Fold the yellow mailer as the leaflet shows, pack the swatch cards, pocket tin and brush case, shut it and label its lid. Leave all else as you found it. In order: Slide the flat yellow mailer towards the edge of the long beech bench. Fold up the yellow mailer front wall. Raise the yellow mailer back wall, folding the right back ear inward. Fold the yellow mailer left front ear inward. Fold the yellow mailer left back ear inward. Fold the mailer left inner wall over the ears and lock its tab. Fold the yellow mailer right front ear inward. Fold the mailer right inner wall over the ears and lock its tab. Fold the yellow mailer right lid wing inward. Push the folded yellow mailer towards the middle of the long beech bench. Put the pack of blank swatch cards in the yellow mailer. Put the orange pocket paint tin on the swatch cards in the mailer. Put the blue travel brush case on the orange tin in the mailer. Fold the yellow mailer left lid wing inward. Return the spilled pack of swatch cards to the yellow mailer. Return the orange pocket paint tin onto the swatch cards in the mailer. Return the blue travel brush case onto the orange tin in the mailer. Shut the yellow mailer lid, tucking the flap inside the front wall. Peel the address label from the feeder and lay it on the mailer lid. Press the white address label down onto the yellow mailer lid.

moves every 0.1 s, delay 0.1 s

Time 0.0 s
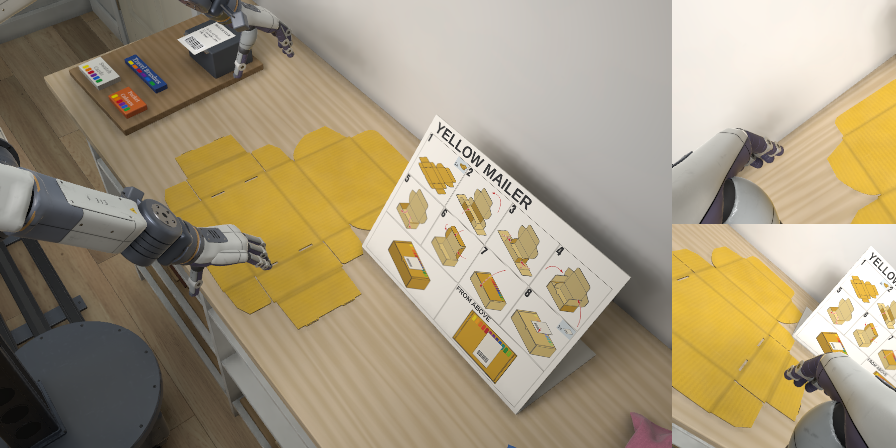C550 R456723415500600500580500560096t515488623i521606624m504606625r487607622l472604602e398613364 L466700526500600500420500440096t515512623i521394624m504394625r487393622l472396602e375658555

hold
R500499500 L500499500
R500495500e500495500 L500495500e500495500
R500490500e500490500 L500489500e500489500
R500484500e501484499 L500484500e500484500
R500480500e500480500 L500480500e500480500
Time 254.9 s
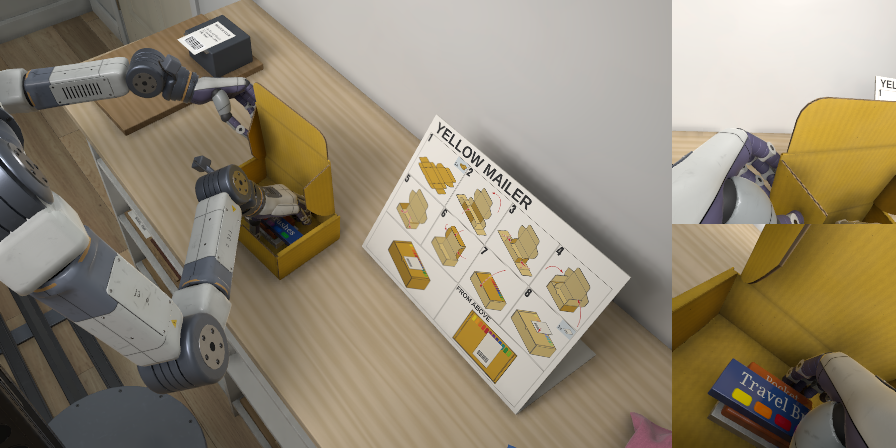C550 R472752464501600500574499567086t515497624i520598626m504597625r488598621l473595607e451698364 L464715494558564450427514433028t513474624i521432625m504432625r487437622l472435610e336695494

L504499501t501492498i500506499m501505499r501503499
L504499501501500499500t501493499r501503499l500501500
Lt501492499i500505499
L503499500500500499500t501490498i500506499m500504499r500502499l500502500
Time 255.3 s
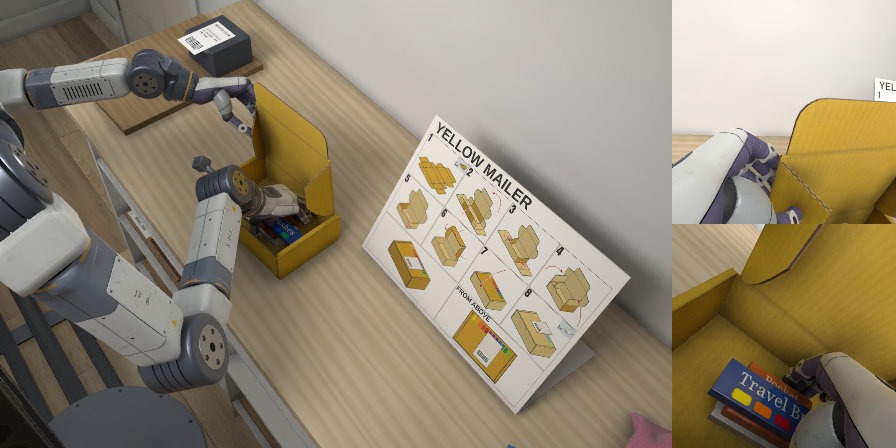C550 R472752464501600501574499567086t515497625i520598626m504597625r488598621l473595607e451698364 L464715494559564451427516433021t514471624i521435625m504436625r487439621l472436609e336695494

Rm501506502 Lt501489497i500507498m500505499r500502499
Lt501489497i500508498m500505499l500502500
L503500500t502489497i500508498m500505498r500502500l500502500
Lt502489497i500508498m500505498
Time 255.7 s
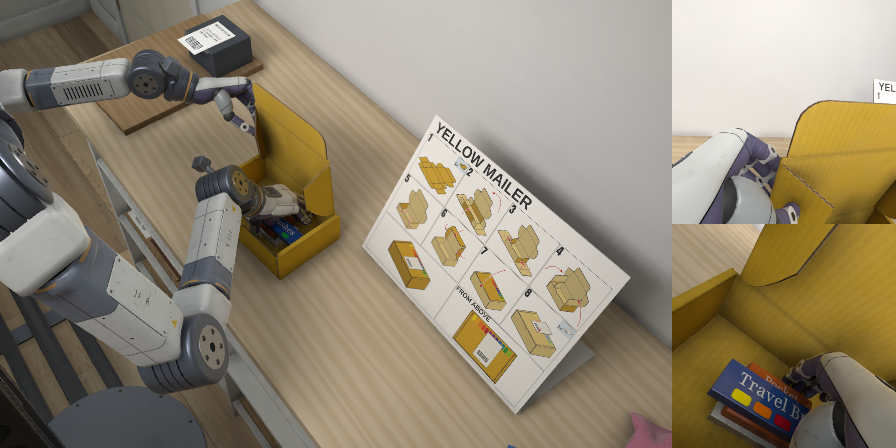C550 R472752464502600501574498567086t515496625i520598626m504597625r488598621l473595607e451698363 L464714494560563451427517433014t513466623i521437625m504438625r487440621l472438609e336695494

Rm501507501 Lt502489497i500508498m500505498r501502500
Lt501489496i500508497m500506498r501503499l500501500
Lt501488496i500509497l500502500
Rt501499500 Lt501487496i500509497m500506499r500503499
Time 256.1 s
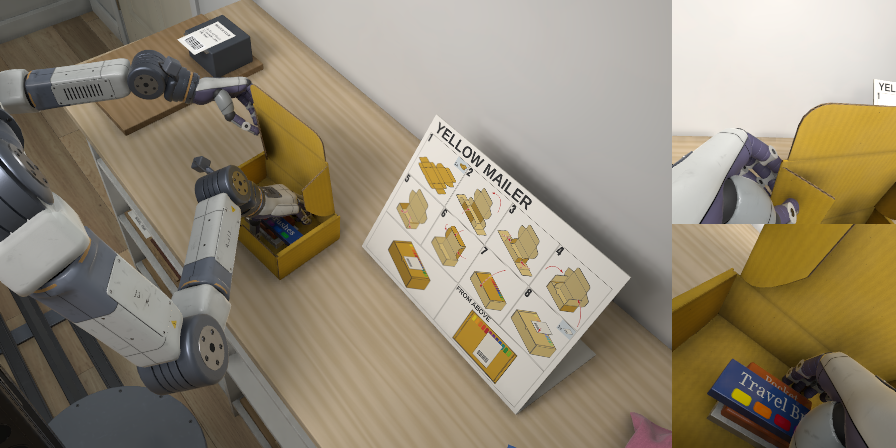C550 R472752464502600501574498567086t515496625i520598626m504597626r488598621l473595607e451698363 L465715494560563451427517433008t514463622i521440624m504440624r488442621l472440609e336695494

Lt501487496
Rm500508500 Lt501487495i499509497m501505498l500501500
Ri501501500m500505500 Lt501486495i499510497m501506498r500502500l500502500
Rt500505501i500499500m500501500 Lt501486494i499510497m501506498
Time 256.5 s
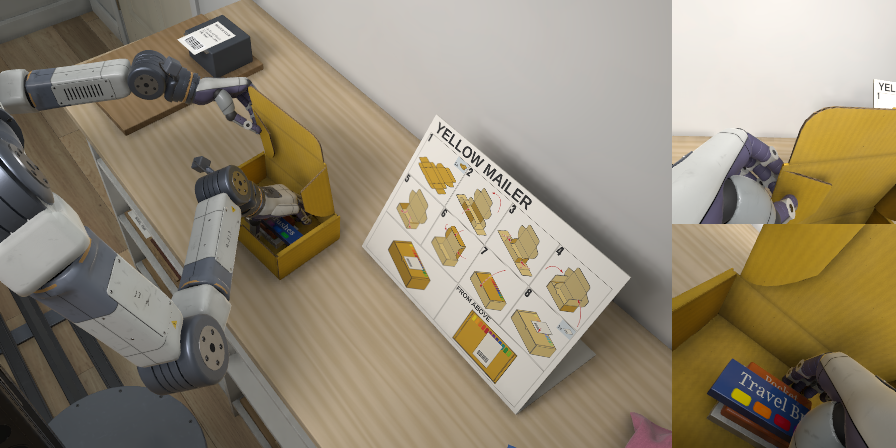C550 R472752464502600501574498567086t515497625i520598626m504597626r488598621l473595607e451698363 L465715494560563451427517433002t514459622i521443623m504443624r488444620l472442609e336695494

Rt500510501i500496501m500498500 Lt501485494i500511496m500506498r500503499
Rt500512502i500495501m500497501 Lt501482493i500512496m500507498l500502500
Rt500511501m500497501 Lt501481492i499512495m500508497
Lt501480491i499513495
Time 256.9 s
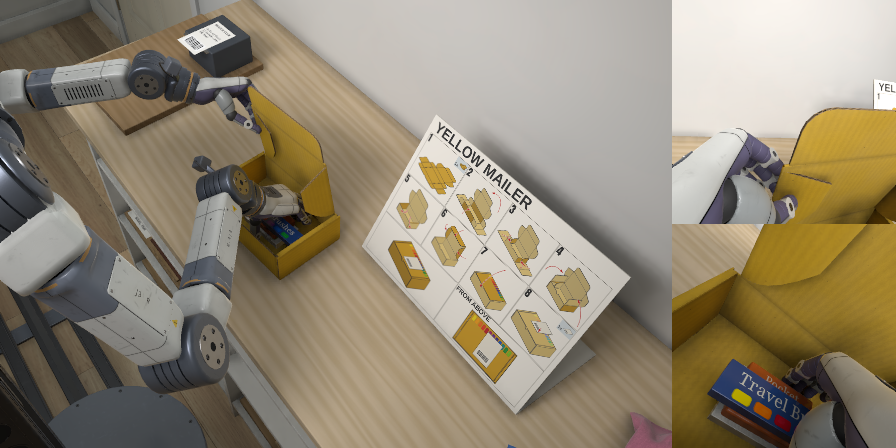C550 R472752464501600500574499567085t515497625i521596626m504597624r488598621l473595607e451698364 L465714494560563451427517433000t514459622i521444624m504444625r488446620l472444610e336695494

R500507498499500501500t501521501i500492501m500494501r500495500l499499501 L502500501t502478490i499514494m500509496l501502500
R500499500500500500500t502537498i500483501m501490500 L503501502499500501500t502477490i500515494
R499482501t503545495i500478500m501486500e505498499 L503502503499501502500t502476489m501510496r501502500
R500460500t503538492i500481498m500488499r500495500l500496501e510495498 L503503502498501502500t502474488i498516493
R496446494t503531489i499472495m500482498r500485500l500486502e512493494 L501503502t501476489
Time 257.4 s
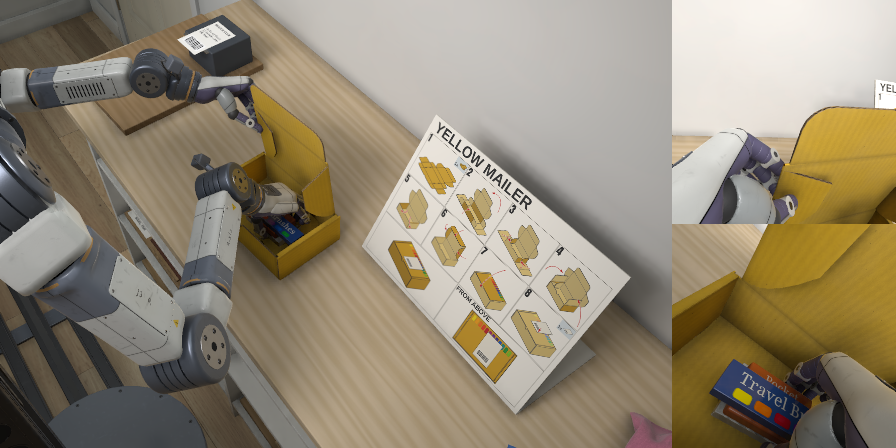C550 R472750464501600500574499567054t515520625i521587627m504589625r488593621l472594607e452698364 L466714495559563450427516434000t514459623i523445624m504445625r488446620l473447610e337695495

R490447483t501522493i499478497m500483499r500485500l500486502e509494487 Lt501475488i498517492m500510495r500502500
R489459468502500500500t500515496i500484498m500487499r500498500e506495471 Lt501472485i500519491m500512494r500503499
R494474455504500500500t498509498i500492499m500495500r500501500l500497500 Lt502471484i499520490
R506486447508499502500t497503499i500497499m500497500 L497504498502500498500t502470484r500503499l500501500
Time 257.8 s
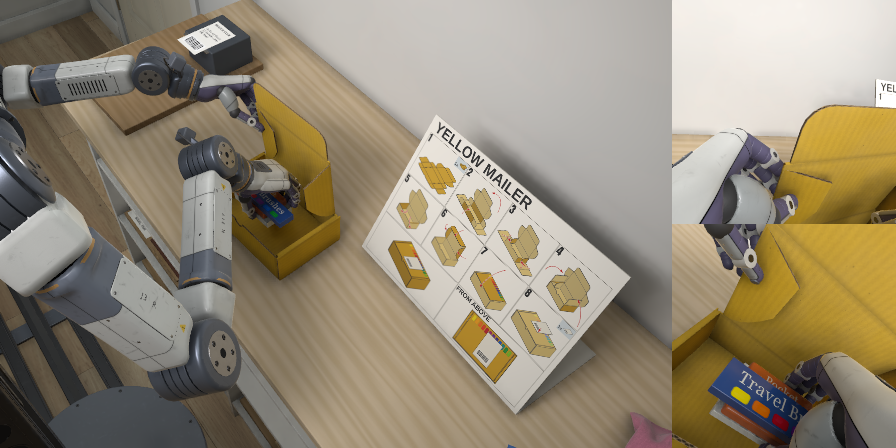C550 R469730458501600502574498567053t517515625i521583626m504583625r487584622l472580610e455696358 L466714495559563449427515434000t515459623i522444624m504445625r488447620l473447610e338694496

R520491446513499503500t498502499i500498499m500499500r500499500 L492506493507500494500t502469483i498521490m501513494
R531492446516499503500t499501500i500499500 L488508490510500490500t501468482
R535492446516499502500e508447422 L486510488511500488500
R530484460518498499500t501501500 L486512487511500488500
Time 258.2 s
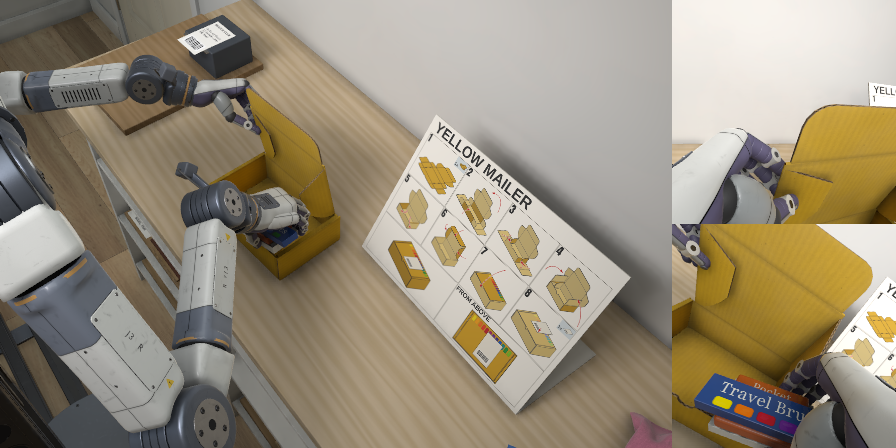C550 R475725437498598518574489567055t514513624i521582625m504584625r487585622l473579609e457686328 L464715494564562454428526435000t515459623i523445625m504445625r488448620l473448610e333696493

R521471483522498495500t501500500m500499500l500502500 L486515487510500489500
R511462503525499491500t501497500r500498500l500506500 L486518487509500490500
R504460514524500490500 L486520488509500490500
R501475512516500493500 L491516492506500494500
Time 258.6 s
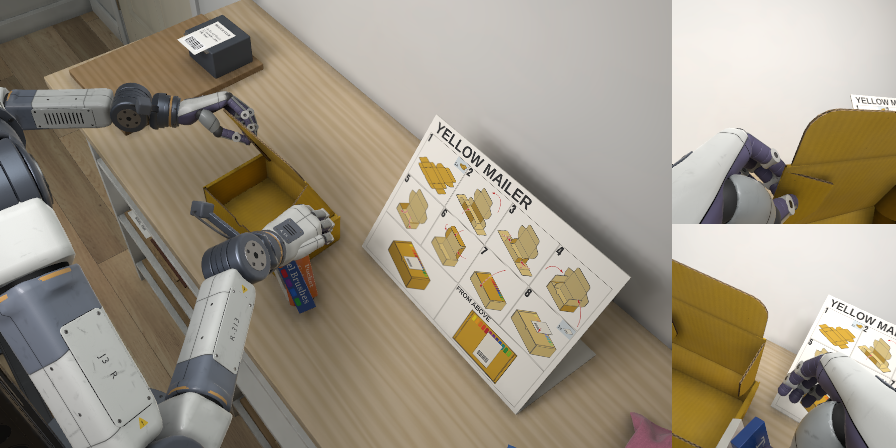C550 R485713428503589546571466562053t515514624i521582626m504582625r487584622l473582610e455672309 L459718489574556463435547441000t515459623i522445624m504445625r488447620l473448610e326697486

R501490507 L497512497
hold
L501508500499500502500
hold
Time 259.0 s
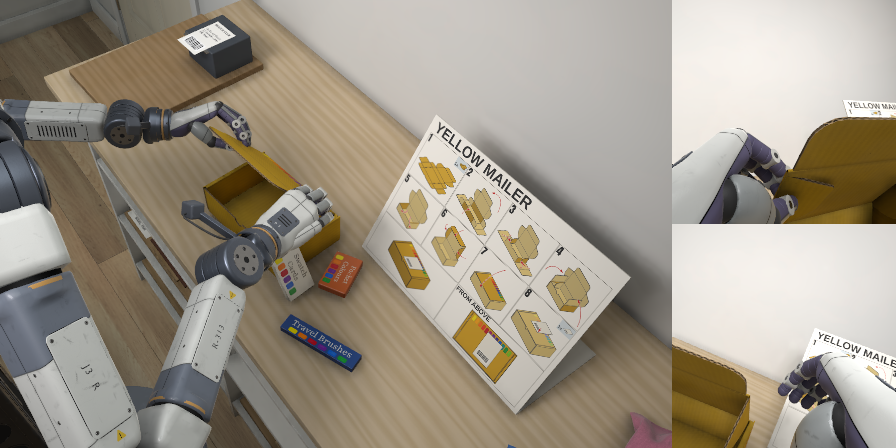C550 R485706431508581558568453556055t515512624i521582626m504582625r487583622l473585609e449675308 L456720487578553467438555444000t514459623i522446624m504445625r488446621l473448610e324697484

Lm501514492r501505498
L501501501500500500500
hold
hold
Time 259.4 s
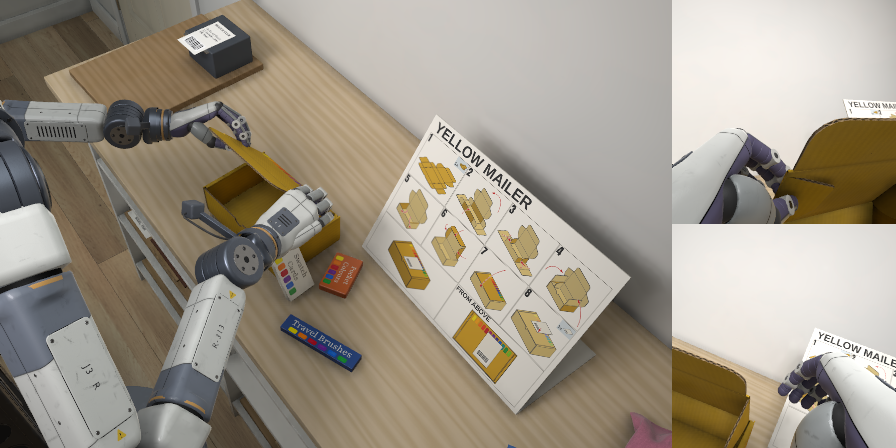C550 R485706431508581558568453556055t515512624i521582626m504582625r487583622l473585609e449676308 L456720487578553467438555444000t514459623i522446624m507445625r488446621l473448610e323697484

hold
hold
R501496500502500499500 L498508497
R499492504504501498500 L496513495501501501500
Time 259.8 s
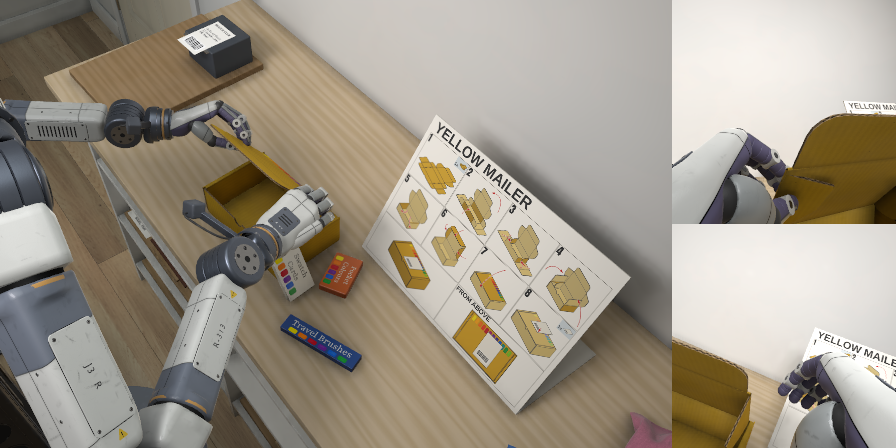C550 R485706431508581558568453556055t515512624i521582626m504582625r487583622l473585609e449676308 L457719487578553467439555444000t514459623i522446624m508445625r488447620l473448610e324697484

R485488520503502497500 L492518492504501498500
R470485536502504496500 L491521491506500494500
R462483546501505496500 L493518493504500495500
R461484548500506497500e470545556 Li497517491r501506498
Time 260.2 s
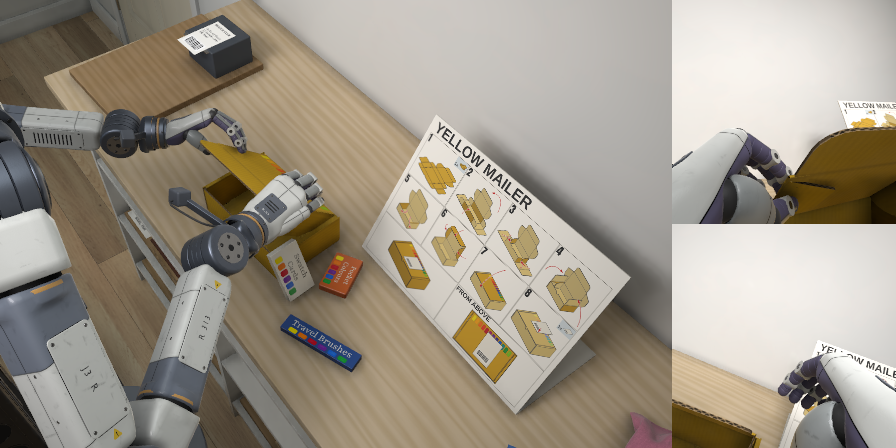C550 R479702438513578561567448552055t515512624i521582626m504582625r487583622l473585609e444684315 L454723485581551470442562447000t514460623i522447624m508445625r488444621l473448610e322697482

R459488550501504497500t510503501e467540561
R458494553502503498500t522506503e460535563 Lt509463479i497515492m497511495r501505498
R456506555503503500500t531508505e454529560
R462514549t526508503
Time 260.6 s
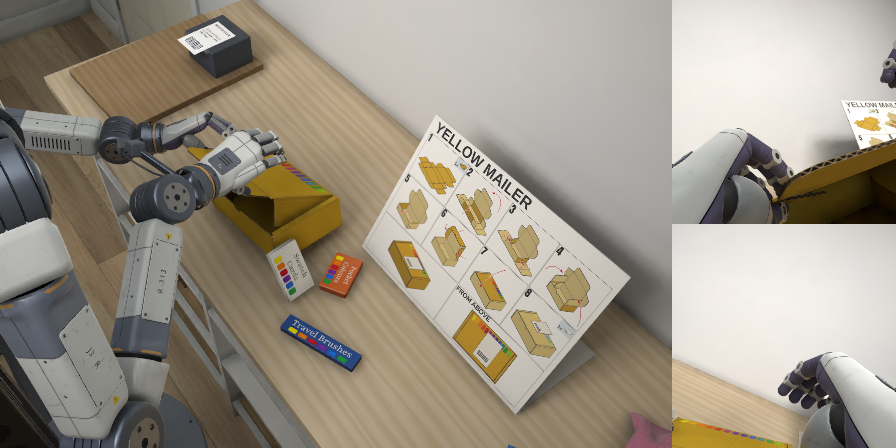C550 R463696456521578559567445549061t496506621i521582626m504582625r487583622l473585609e432700337 L452725486582550471443564448000t505460622i524450623m508445625r488442622l473448610e321697482

R475512528t504502500 L500502500500500501500t514465481i494510495m499512494r500509496
R490505510t497499500
R500501500t495498500
Li497513493r500508497
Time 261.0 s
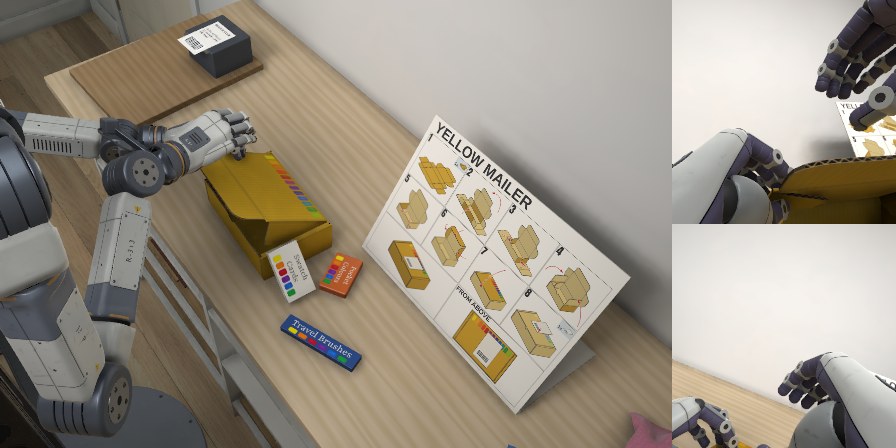C550 R452699469522577560569444546054t518513624i521582626m504582625r487583622l473585609e419705350 L453725484582549470443564448000t505459622i523450623m506444625r488439622l473448610e322698481

hold
hold
hold
R502501500
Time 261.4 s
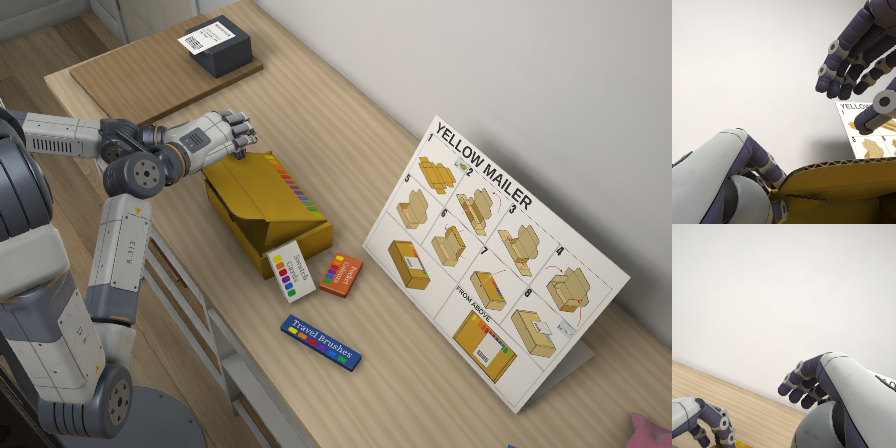C550 R453699469522577560569444546055t515512624i521582626m504582625r487583622l473585609e419705350 L453725484582549470443564448000t504460622i517449623m506445625r488440622l473448610e322697481

hold
Lt514465482i502515493
hold
hold
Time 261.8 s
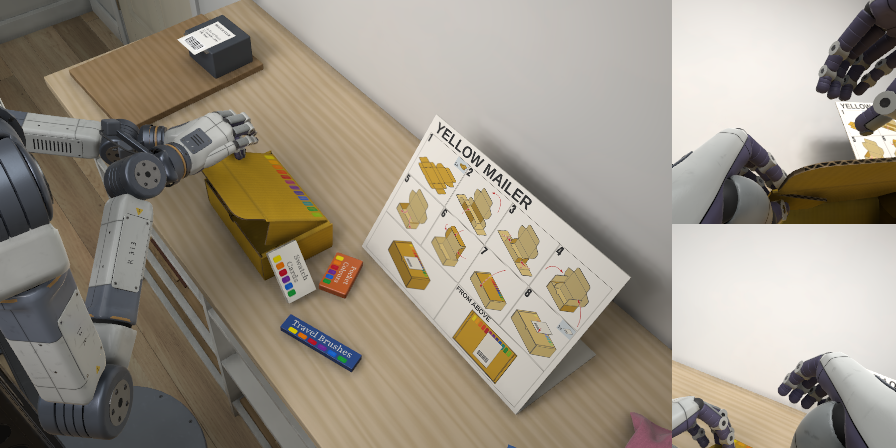C550 R453700469522577560569444546055t515512624i521582626m504582625r487583622l473585609e420705350 L453725484582549470443563448000t504460622i518449623m506445625r488439622l473448610e322698481

R520503484499500507500t500488500i500512500m500512500r500512500l500509498 Lt513466482i500513493m499513494
R539505469498499514500t500486500i500515500m500514500r500514500l500512497 L500503500
R551506459498499517500e553481460
R550508459498499518500e552475457 Li502515492m500513493
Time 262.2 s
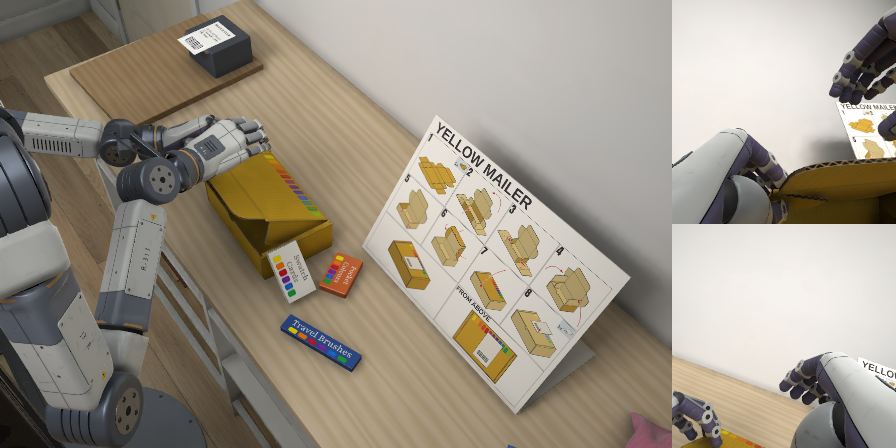C550 R460701463515579559573451547074t515503625i521591626m504591626r487592622l472593608e427703344 L453725484582549470443564448000t503460622i518450623m505445626r488440622l473448610e322698481

R545511458499499518500t500498500i500501500e547466452
R539514456500497519500e542457446
R534518451502495520500e538446441 Lt512466482i500513494
R530521450504495520500e535438446
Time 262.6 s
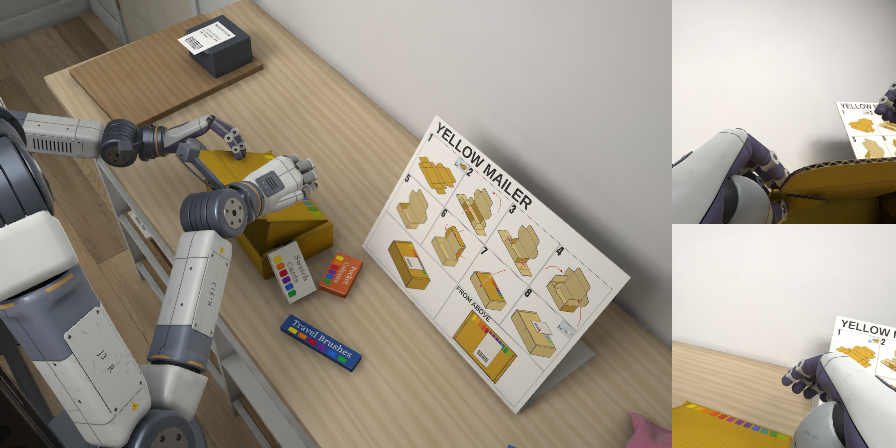C550 R478705446492581558582472550084t515497624i521597626m504596625r487597622l473596607e447690325 L453725484582549470443564448000t504460622i521450623m505444626r488440622l473448610e322698481

R525530454504495520500e533437458
R518538462503496518500e533444476 Li497510495
R509549474502498515500e526467494
R501552487501499511500
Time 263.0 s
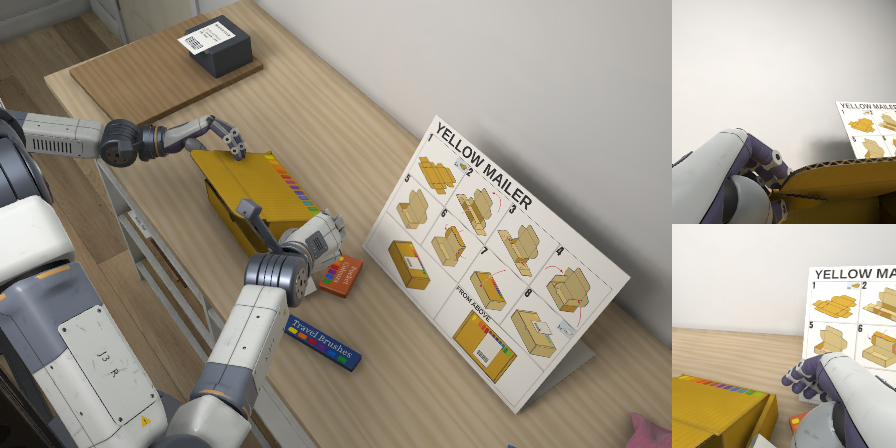C550 R487717427467573560583492555084t515497624i521597626m504596625r487597622l473596607e461665308 L453725484582549470443564448000t504460622i523450623m505444626r488440622l473448610e322698481

R497537496500500506500 Lt511466482i499512494r500507497
R499514500
hold
Li496508496m499514493
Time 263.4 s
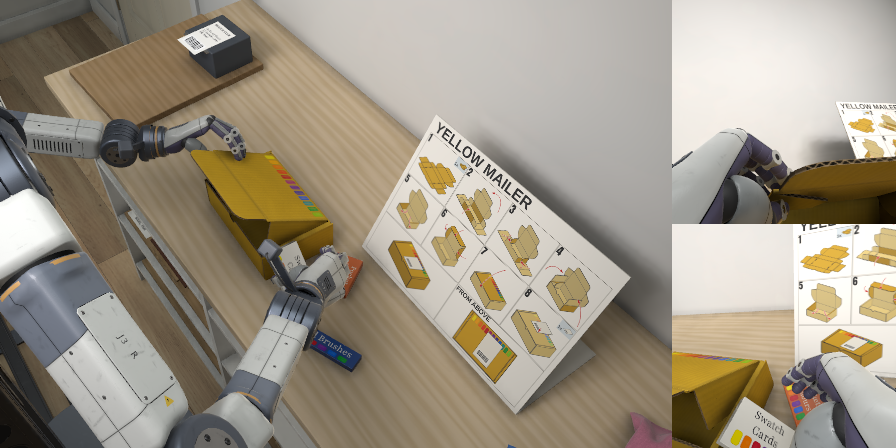C550 R487731424460569561583500556084t515497624i521597626m504596625r487597622l473596607e466663310 L453725484582549470443564448000t504459622i524451623m505444626r487439622l473448610e322698481

hold
hold
Lt512467483i498511495m502517491
R500501502t500505500i500496500m500495500r500495500l500495502
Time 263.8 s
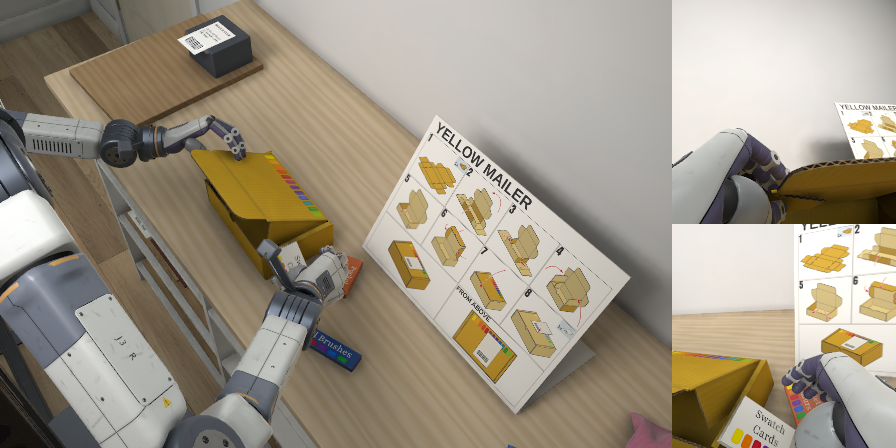C550 R487731424460569560583500556084t515497624i521597626m504596625r487597622l473596607e466663310 L453724483582549470443564448000t502459621i521450623m502443626r487439622l473448610e322698481

R497507506 Li499512494m502516491
R493513511t500505500i500496500m500495500l500495502 Lm497511494r501507498
R490517515t500505500i500496500m500495500r500495500l500495501
R490517516t500505500i500496500m500495500r500495500l500495500 Li498510495
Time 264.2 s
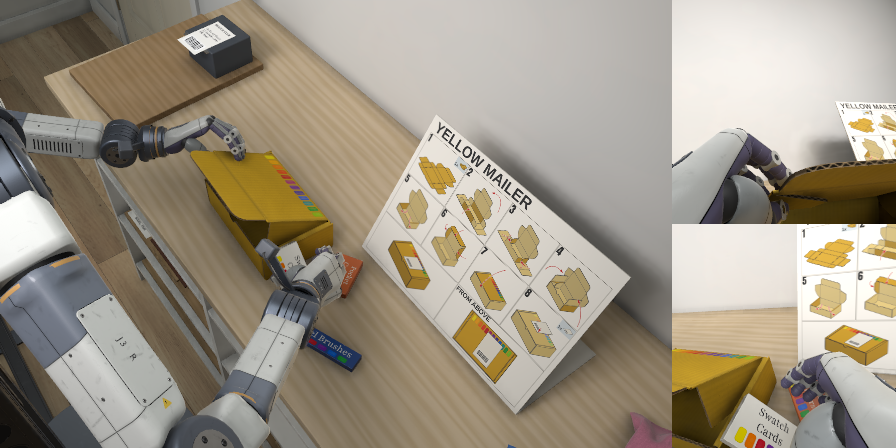C550 R485733426460569560583500556075t515502624i521593626m504591625r487592622l473591609e464667312 L453725484582549470443563448000t503460622i522451623m509446625r487439622l473448610e322698481

R491517515i500496500m500495500r500495500 Lm499513493
R492516514t500504500i500496500m500495500r500495500l499496500
R495510509t500504500i500496500m500495500r500495500l499495500
R498504504t500504500i500496500m500495500r500495500l500494500
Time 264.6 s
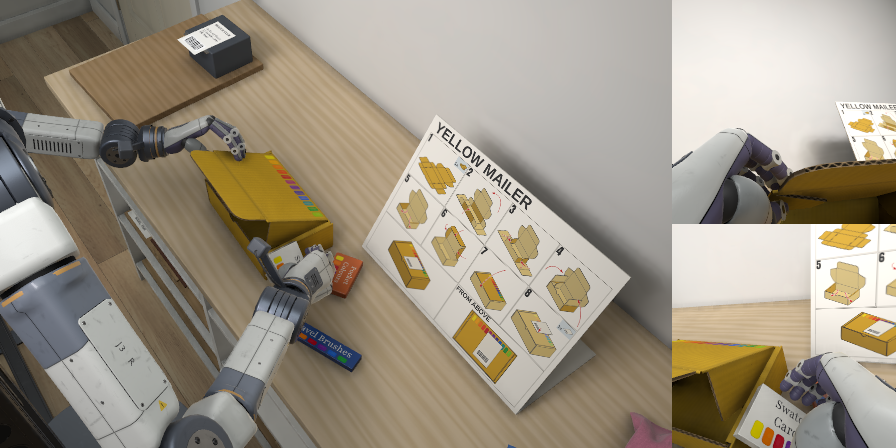C550 R481740432460569560583500556065t515507624i521588626m504585625r487586622l473585609e460676316 L453725484582549470443563448000t503459622i523451623m506445625r487439622l473448610e322698481

Rt500504500i500496500m500495500r500495500l500495500
Rt500504500i500496500m500495500r500495500l500495500
Rt500499500i500496500m501500500r500495500l500494500
Ri500495500m500501500r500499500l500495500
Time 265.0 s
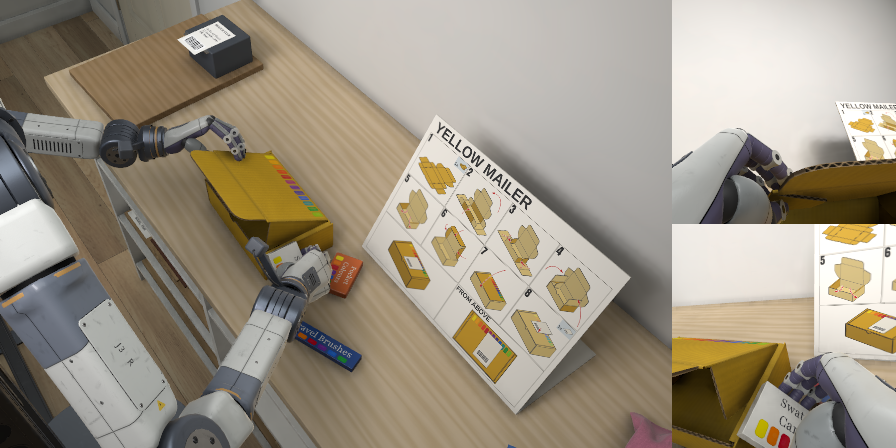C550 R481741433460569560583500556057t515510624i521583626m504580625r487580622l473578609e459677317 L453725484582549470443563448000t503459622i523451623m506445625r487439622l473448610e322698481

Ri500495500r500501500l500495500
Ri500495500l500495500
Rt500505500i500499500m500499500r500499500l500504500
Rt500513499i500496499m500497499
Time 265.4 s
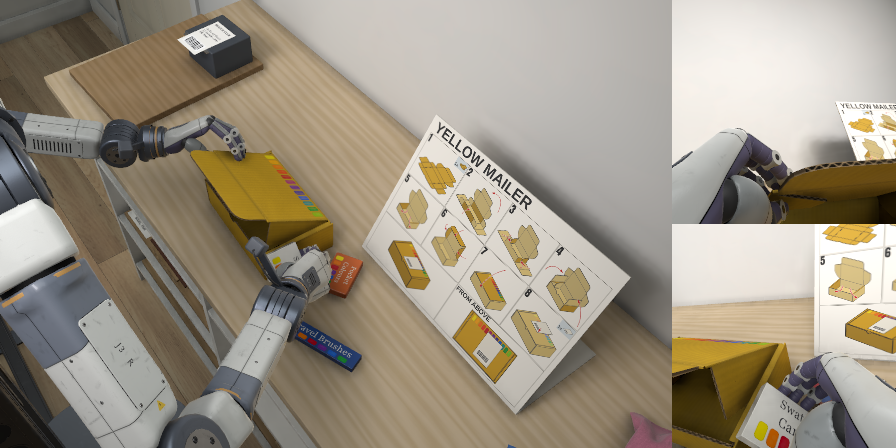C550 R481741433460569560583500556057t515508624i521579626m504581625r487580622l473571609e459677317 L453725484582549470443563448000t503459622i523451623m506445625r487439622l473448610e322698481

Rt501520498i500493499m500495499r500498500
Ri500491498r500497499
Rt501519498i500488498m500494499l500498500
hold
